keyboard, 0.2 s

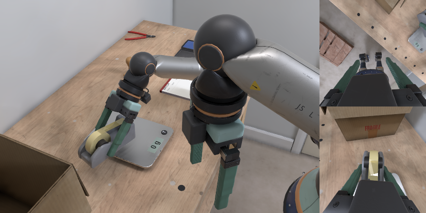R -154 603 585, -46 75 -47, -71 0 70, 59. L 69 404 321, 0 100 0, -32 0 95, 80. Camera 1556, -1 63 78, 100 1 0

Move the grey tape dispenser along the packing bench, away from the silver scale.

R> d28 s40 e2 x9
